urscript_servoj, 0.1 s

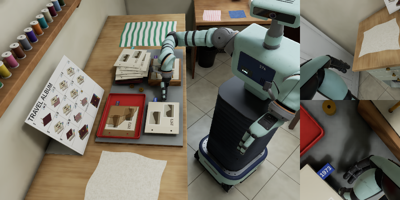R joints 39 69 -22 122 -131 100 -30, 470 -234 950, 54 65 -53, -34 -40 -85, 17, tips 13 25 104, 20 54 105, 6 54 105. L joints 104 83 -56 108 123 -109 85, 497 260 1205, 0 0 -100, -100 0 0, 81, tips 13 10 103, 18 -89 104, 3 -90 105. Torso joints 224. Base. Camera 903 391 1798, -32 -58 -75, -82 56 -8
servoj([0.6724, 1.2117, -0.3829, 2.1371, -2.2925, 1.7534, -0.5268]) # right
rq_move(202) # right
set_thumb([0.013, 0.025, 0.104]) # right
set_index([0.020, 0.054, 0.105]) # right
set_middle([0.006, 0.054, 0.105]) # right
servoj([1.8076, 1.4540, -0.9770, 1.8768, 2.1486, -1.8979, 1.4809]) # left
rq_move(0) # left
set_thumb([0.013, 0.010, 0.103]) # left
set_index([0.018, -0.089, 0.104]) # left
set_middle([0.003, -0.090, 0.105]) # left
set_torso([0.224])
set_base([0.000, 0.000, 0.0000])

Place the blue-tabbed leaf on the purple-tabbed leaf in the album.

servoj([0.7196, 1.1815, -0.4235, 2.1130, -2.3146, 1.7649, -0.5182]) # right
servoj([1.8069, 1.4536, -0.9770, 1.8757, 2.1480, -1.8974, 1.4798]) # left
